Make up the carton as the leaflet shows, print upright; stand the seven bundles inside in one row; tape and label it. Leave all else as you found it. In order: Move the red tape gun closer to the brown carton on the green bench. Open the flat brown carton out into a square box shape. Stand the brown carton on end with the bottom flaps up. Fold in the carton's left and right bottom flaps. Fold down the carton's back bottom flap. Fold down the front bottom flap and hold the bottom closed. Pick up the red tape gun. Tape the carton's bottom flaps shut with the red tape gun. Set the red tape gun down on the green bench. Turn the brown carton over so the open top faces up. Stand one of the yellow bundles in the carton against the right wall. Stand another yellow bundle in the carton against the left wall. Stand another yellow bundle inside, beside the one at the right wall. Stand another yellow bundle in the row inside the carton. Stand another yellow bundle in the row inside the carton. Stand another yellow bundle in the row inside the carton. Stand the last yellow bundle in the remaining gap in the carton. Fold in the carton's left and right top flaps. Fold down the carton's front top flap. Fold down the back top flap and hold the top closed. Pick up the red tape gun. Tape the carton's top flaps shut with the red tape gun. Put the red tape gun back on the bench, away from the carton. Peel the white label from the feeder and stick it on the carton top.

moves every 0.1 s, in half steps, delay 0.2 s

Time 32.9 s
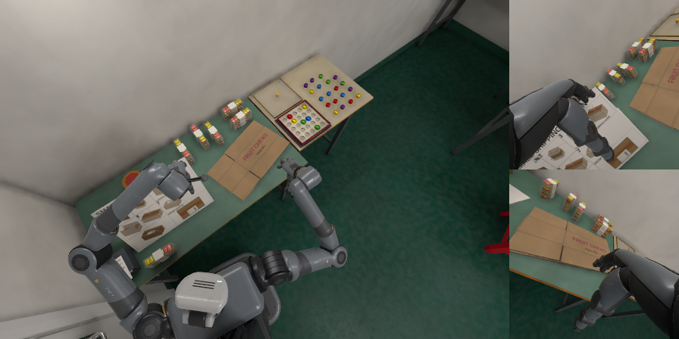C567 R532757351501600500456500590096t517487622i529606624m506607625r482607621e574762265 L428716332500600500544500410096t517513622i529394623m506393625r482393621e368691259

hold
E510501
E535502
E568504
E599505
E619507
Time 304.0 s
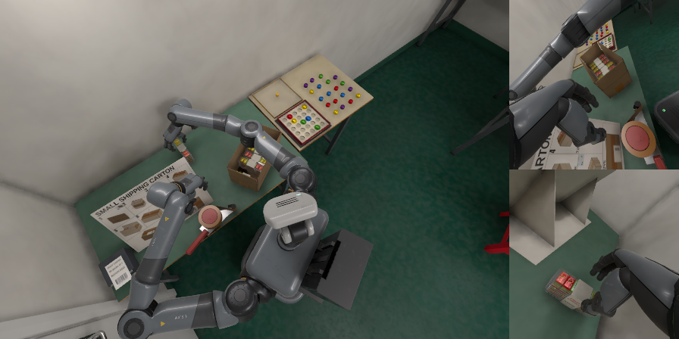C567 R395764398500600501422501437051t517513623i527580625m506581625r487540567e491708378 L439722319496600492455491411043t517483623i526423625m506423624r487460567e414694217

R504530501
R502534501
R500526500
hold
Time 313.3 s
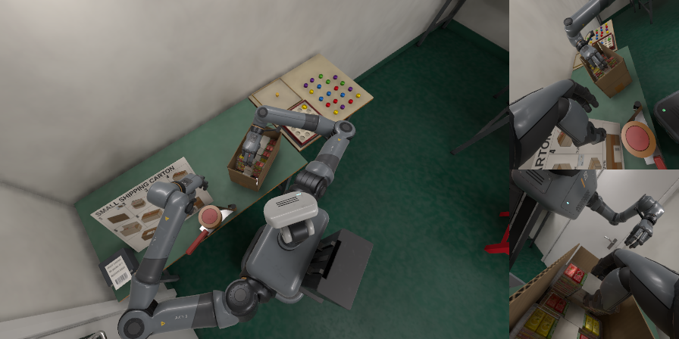C567 R489754370483591462462458417032t517522624i526571625m506571624r486543556e585715381 L439722319496600492455491411043t517483623i526423625m506423624r487460567e414694217

R492518480526500490500
R492526474531500487500
R489530469532500485500t501520495i500493498e490452511
R486532466533500483500e479440514
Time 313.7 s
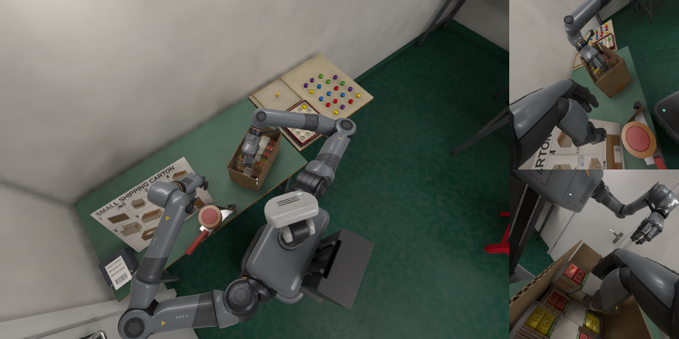C567 R488756368487596474460471413032t517521624i526569625m506570623r486543556e585712381 L440722319496600492455491411043t517483623i526423625m506423624r487460567e414694217

R488534467532500485500e470434514
R492542472520500490500t502524495i499493498e474448510
R494552479507500490500e474466510
R497550482501500492500e481476507 L489502501
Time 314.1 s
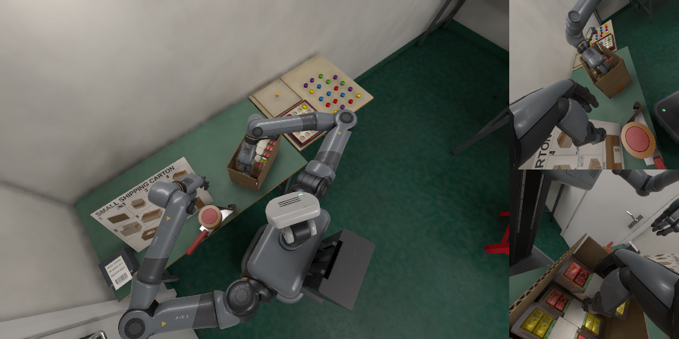C567 R486758365495600495459494409035t516516623i525567624m506567622r486543555e581700383 L440722319496600492455491411043t517483623i526423625m506423624r487460567e414694217

R493498502498500499500 L489504501 B500500500
hold
Rt500525497i499491499
Rt502518497i499489498m500491497
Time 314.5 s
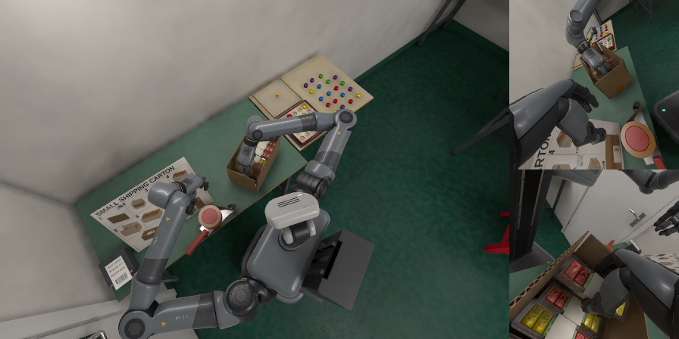C567 R485759365494600499459496409032t517520623i526569624m506569624r486543556e581699383 L440722319496600492455491411043t517483623i526423625m506423624r487460567e414694217

L504498499
R506492502 L504500501
R509488505501502503500
R510488509503502503500
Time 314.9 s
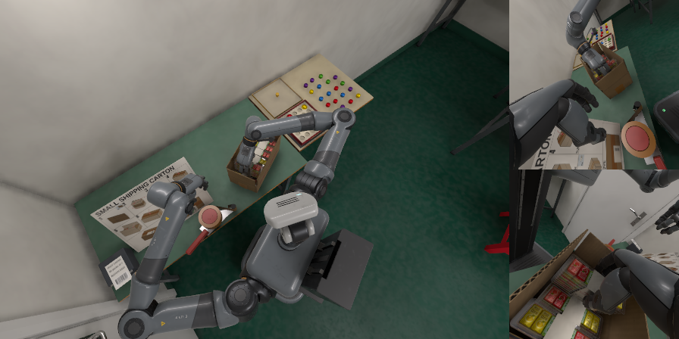C567 R485759365496600499459497409032t517521624i526570625m506570624r486543556e580698384 L440722319496600492455491411043t517483623i526423625m506423624r487460567e414694217

R512492514
R510496516 L501500498
R503500509 L499500497
R500500506
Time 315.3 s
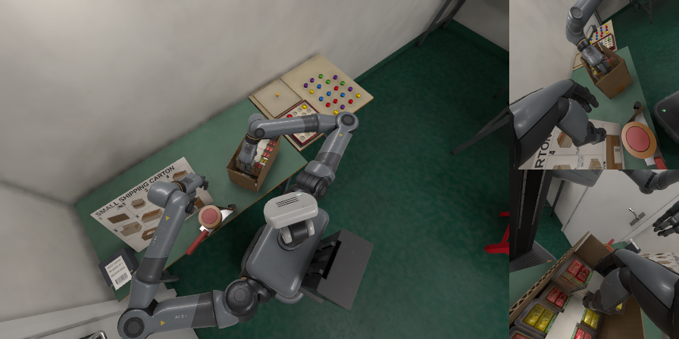C567 R487757367494600500458497409032t517521624i526570625m506570624r486543556e584702382 L440722319496600492455491411043t517483623i526423625m506423624r487460567e414694217

hold
hold
R503492505505504497500
R504484508510506495500
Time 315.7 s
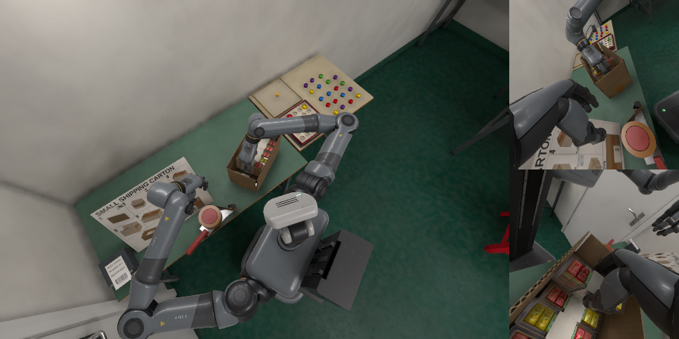C567 R487757367494600500458497409032t517521624i526570625m506570624r486543556e584703382 L439722319496600492455491411043t517483623i526423625m506423624r487460567e414694217

R508488513518504491500
R510496520525502489500
R508504520523500488500
R507508517518500491500
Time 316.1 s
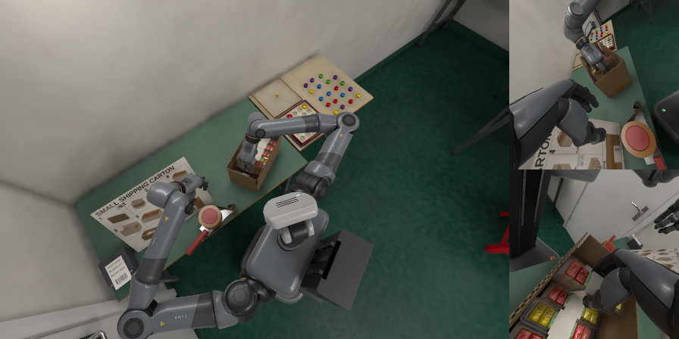C567 R488756369498600508456506411033t517521624i526571625m506571624r486543556e584702382 L439722319496600492455491411043t517483623i526423625m506423624r487460567e414694217

R506512513512500495500e496484501
R505514510
R504510508
hold
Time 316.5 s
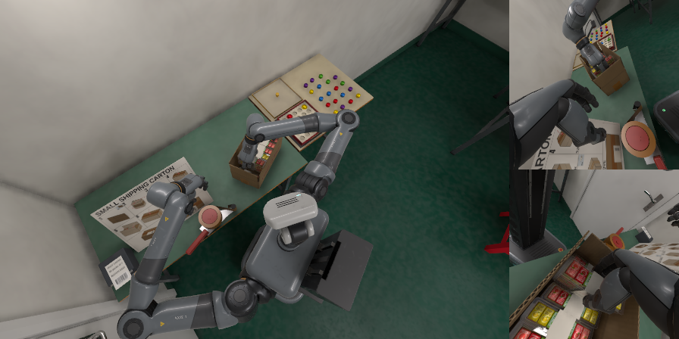C567 R489757371502598517456517412033t517521624i526571625m506571624r486543556e583698382 L439722319496600492455491411043t517483623i526423625m506423624r487460567e414694217

hold
hold
R503510503t503518496
R505516497
R504522499
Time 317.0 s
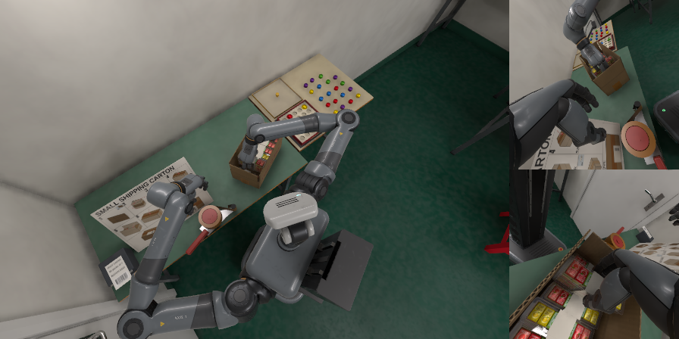C567 R489758371502598517456517412033t517521624i526571625m506571624r486543556e583698382 L439722319496600492455491411043t517483623i526423625m506423624r487460567e414694217

R504524501
R506524502
R506522502
R506516502
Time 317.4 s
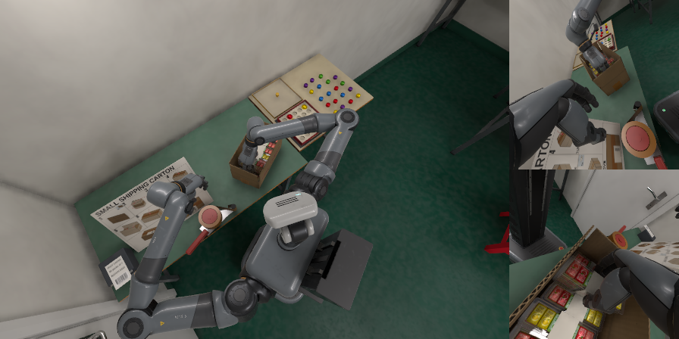C567 R489762370503598518456517412033t517521624i526571625m506571624r486543556e583697382 L439722319496600492455491411043t517483623i526423625m506423624r487460567e414694217

hold
hold
hold
R505504504t502509499i499494499m500495499
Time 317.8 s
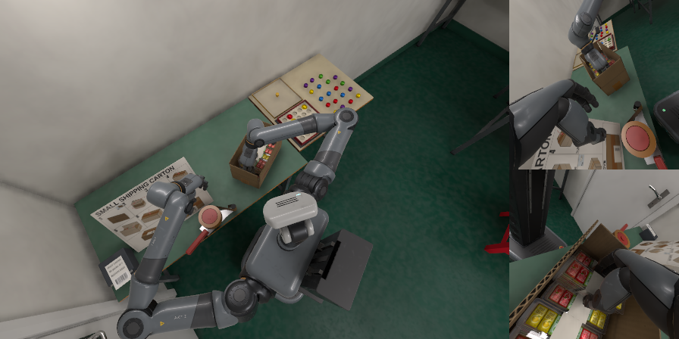C567 R489764370503598518456517412033t517522624i526571625m506571624r486543556e582696382 L439722319496600492455491411043t517483623i526423625m506423624r487460567e414694217

Rt500501500i500499500m500499500
Rt500499500i500501500m500501500
Rt500498500i500501500m500501500
Rt500497500i500501500m500501500
Rt500497500i500501500m500501500
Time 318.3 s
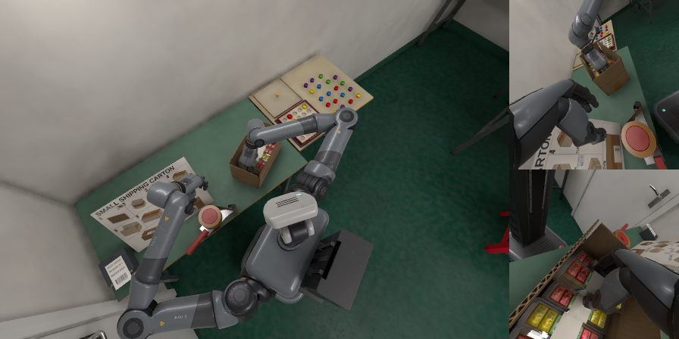C567 R489765371503598518456518412037t517521624i526573625m506574625r486543556e582696382 L439722319496600492455491411043t517483623i526423625m506423624r487460567e414694217

Rt500496499i500502499m500502499
Rt500497500i500502499m500502499
hold
R500500500 L500500500
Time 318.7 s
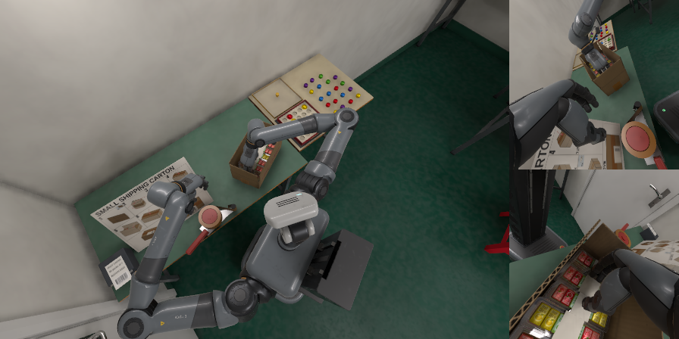C567 R490765371503598518456518412042t517517624i526576625m506576625r486543556e582696382 L440722319496600492455491411043t517483623i526423625m506423624r487460567e414694217

hold
Rm500499500
R500494500i500499500m500498500 L500500500
R502482501
R501464503
R503448503r500499502
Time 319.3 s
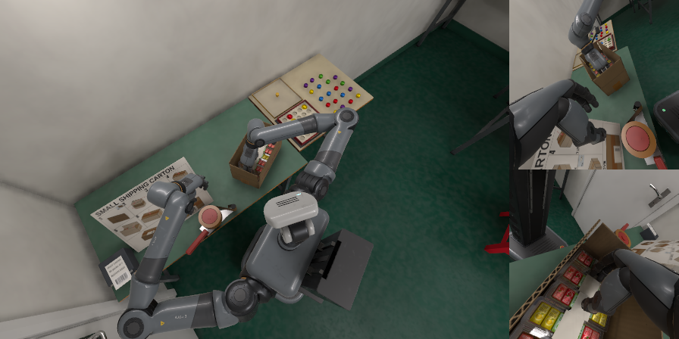C567 R490764371503598518456518412045t516515624i526577624m506577624r486543556e582696382 L439722319496600492455491411043t517483623i526423625m506423624r487460567e414694217

R502430507496502501500t500501500r500499505e508510496
R503416509485502501500m500501501r500500506
R504408514479500502500r500499505
R505404516476500503500r500499505
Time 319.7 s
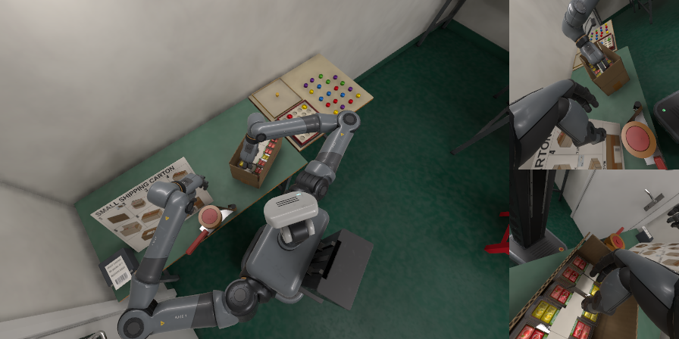C567 R490753372503598517456517412044t516516624i526576624m506576624r487542558e585699381 L440722319496600492455491411043t517483623i526423625m506423624r487460567e414694217

R504424514480500502500
R502464507489500501500t500501500r500499503
R500492500r500499502
hold
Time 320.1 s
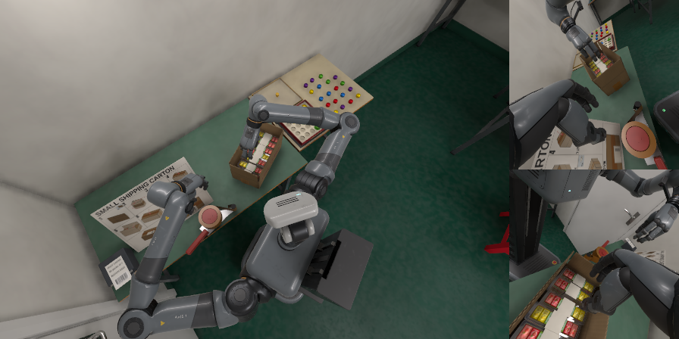C567 R491735374500600502455502411044t516516624i526576624m506577625r487541565e584702382 L440722319496600492455491411043t517483623i526423625m506423624r487460567e414694217

hold
B500500503
B500500510
B500500522
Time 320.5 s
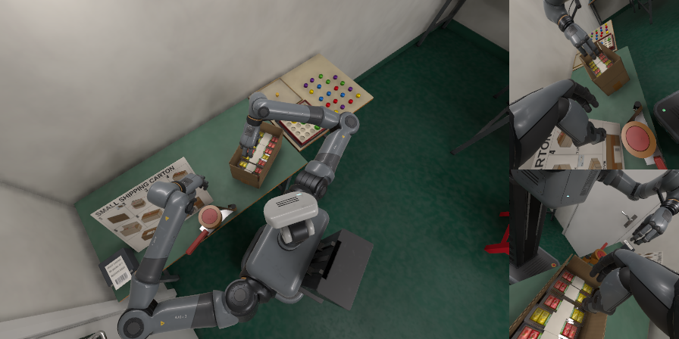C567 R491734374500600500455501411043t517517624i526576624m506577625r487540567e584702382 L440722319496600492455491411043t517483623i526423625m506423624r487460567e414694217

L499500497 B500500535
R497498497 B500500545
B500500554
R498500499 L499500497 B500500561
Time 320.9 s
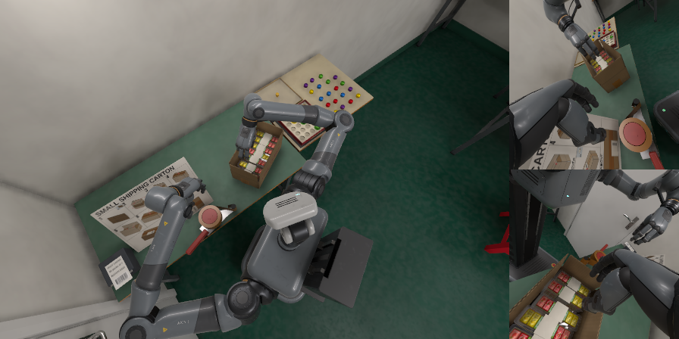C567 R485734372500600500460500408043t517517624i526576624m506577625r487540567e577702385 L437722314496600492460491409043t517483623i526423625m506423624r487460567e417694210

B500500568
B500500573
B500500577
R499498497 B500500579
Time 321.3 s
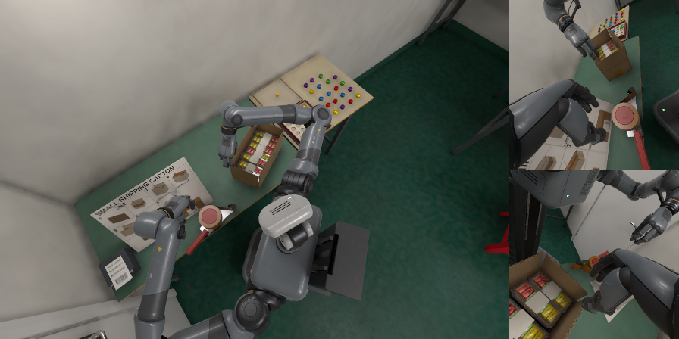C567 R467734362500600500477501403043t517517624i526576624m506577625r487540567e554702391 L429722296498600491476491403043t517483623i526423625m506423624r487460567e428694190

B500500579
B500500577
B500500574
B500500569
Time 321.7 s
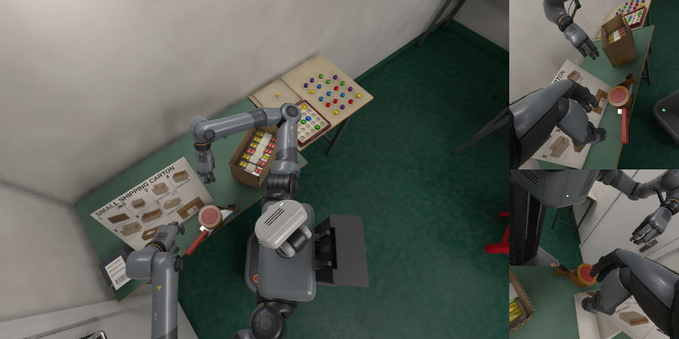C567 R445734343500600501501501400043t517517624i526576624m506577625r487540567e524701393 L425722271500600491500491400043t517483623i526423625m506423624r487460567e448694168

B500500562
B500500555
R501500502 B500500546
B500500535
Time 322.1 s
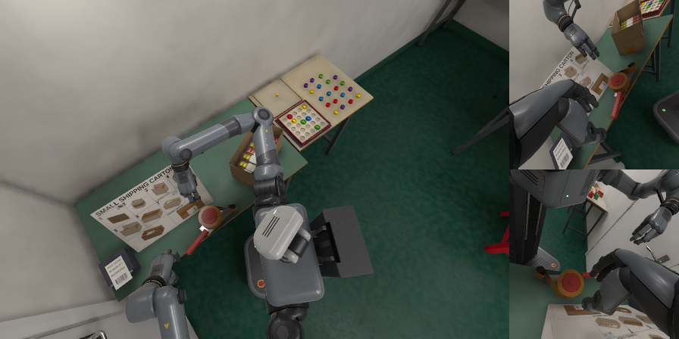C567 R431734323500600501522501402043t517517624i526576624m506577625r487540567e497701388 L426722248502600492521491403043t517483623i526423625m506423624r487460567e470694153

B500500524
B500500513
R502500504 L500500504 B498500504
B492500500
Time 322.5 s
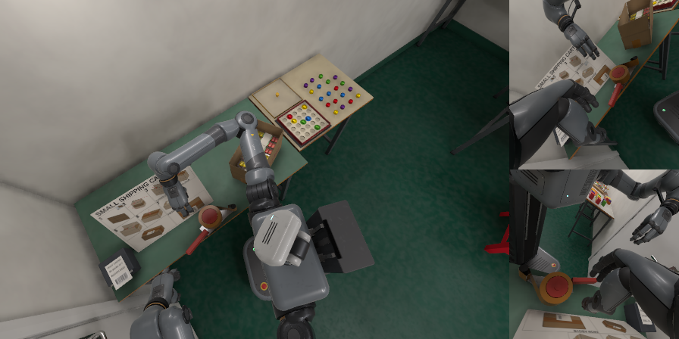C567 R425734312500600501532501405043t517517624i526576624m506577625r487540567e483702384 L428722237503600492531491405043t517483623i526423625m506423624r487460567e484694147

L501498502 B482500499
B471500499
B461500500
B453500500
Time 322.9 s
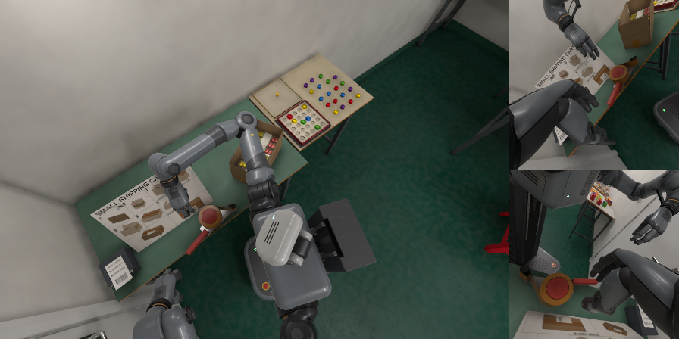C567 R427734312501600501534501406043t517517624i526576624m506577625r487540567e486702384 L431723237504600492533491406043t517483623i526423625m506423624r487460567e488694147

B446500500
B441500500
B436500500
B433500500
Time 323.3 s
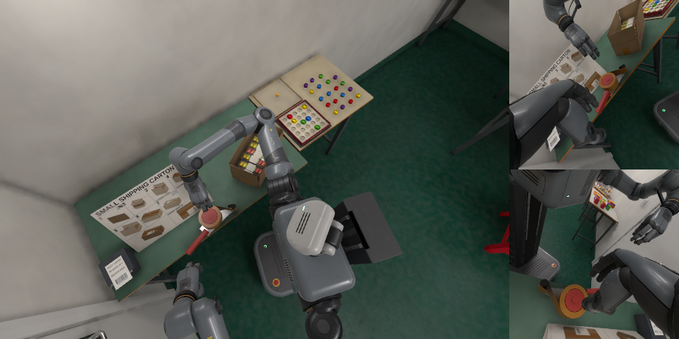C567 R444734317500600501533501406043t517517624i526576624m506577625r487540567e505702390 L447722242503600492532491406043t517483623i526423625m506423624r487460567e506694153

B432500500
B433500500
B435500500
B439500500
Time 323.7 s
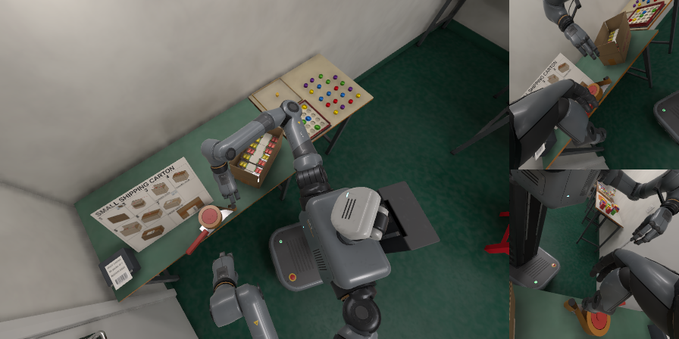C567 R475734326500600501533501406043t517517624i526576624m506577625r487540567e533702398 L478722251503600492532491406043t517483623i526423625m506423624r487460567e534694161

B445500500
B451500500
B459500500
B468500500
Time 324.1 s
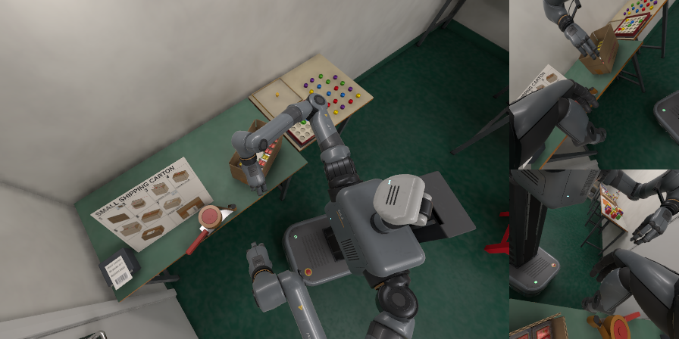C567 R501733334500600501533501406043t517517624i526576624m506577625r487540567e558702406 L504722259503600492532491406043t517483623i526423625m506423624r487460567e560694169

B478500500
B489500500
B497500498
B500500492
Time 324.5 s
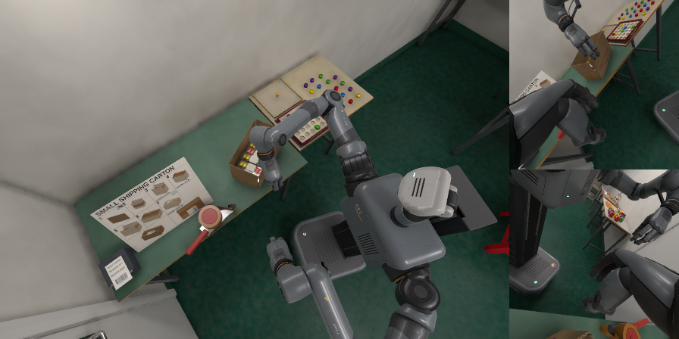C567 R515733338500600501533501406043t517517624i526576624m506577625r487540567e572702410 L518722263503600492532491406043t517483623i526423625m506423624r487460567e574694173

B500500482
R501500502 B500500471
R505500504e503496501 L505498504 B500500463
R502500504e503496501 B500500455
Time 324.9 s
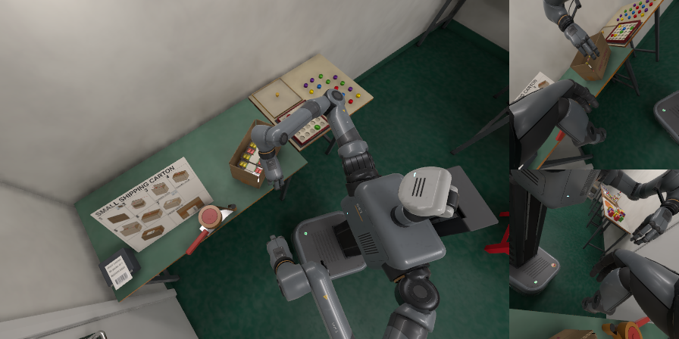C567 R516734340500600501531501405043t517517624i526576624m506577625r487540567e576702411 L517722265503600492530491405043t517483623i526423625m506423624r487460567e572694174

Re500498500 B500500449
R500500500 L498502501 B500500441
B500500435
R502500503 B500500430
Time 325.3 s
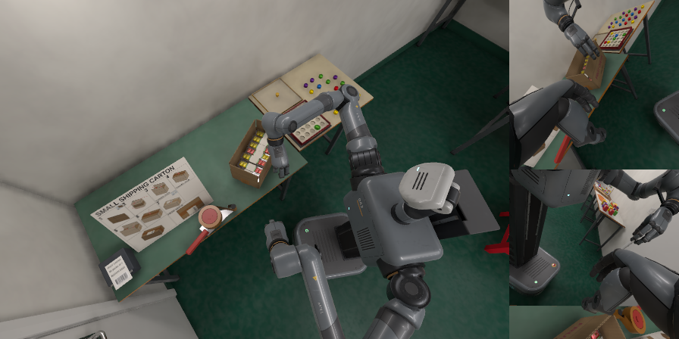C567 R523734354500600501519501402043t517517624i526576624m506577625r487540567e592701417 L515722279502600491518491402043t517483623i526423625m506423624r487460567e557693182

B500500425
L501498501 B500500422
B500500420
B500500419
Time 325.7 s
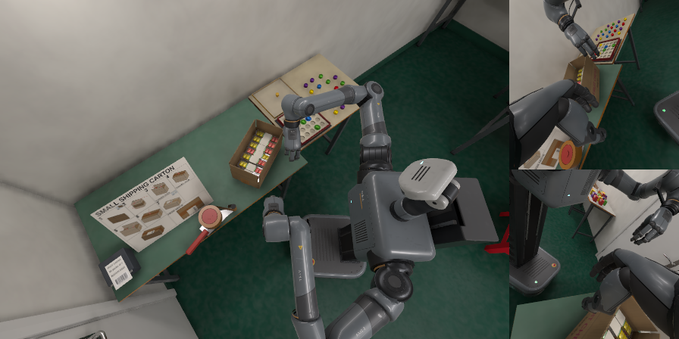C567 R536734371500600501501501400043t517517624i526576624m506577625r487540567e619702420 L515722299500600491500491400043t517483623i526423625m506423624r487460567e536693198

B500500418
B500500418
B500500419
B500500422
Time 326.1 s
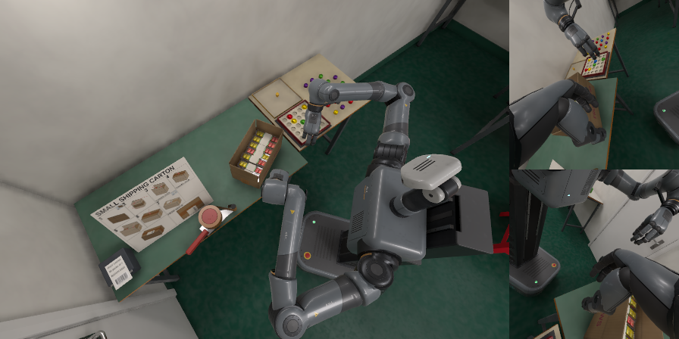C567 R561734391500600500474501403043t517517624i526576624m506577625r487540567e650702417 L521722327498600491473491404043t517483623i526423625m506423624r487460567e516693222

B500500427
B500500433
B500500438
B500500444
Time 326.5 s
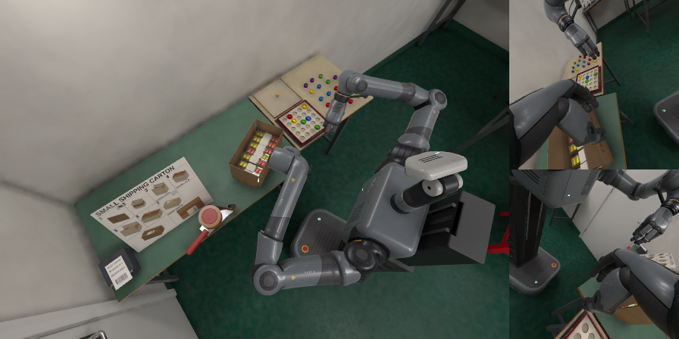C567 R586734403501600500452500412043t517517624i526576624m506577625r487540567e678702407 L532722350496600492452491413043t517483623i526423625m506423624r487460567e502693248

B500500451
L498500498 B500500460
B500500469
R496498498 B500500478
